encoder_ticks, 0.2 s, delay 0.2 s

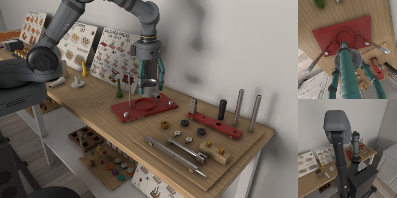R joints 54 -21 30 92 -19 69 -153, 475 -341 125, -1 0 -100, 98 20 -1, 88. Torso joints 765. Base. Camera -154 -971 546, 62 62 -47, 71 -71 0
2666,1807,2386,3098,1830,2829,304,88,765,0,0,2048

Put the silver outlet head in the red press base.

2643,1773,2416,3196,1882,2671,401,79,765,0,0,2048
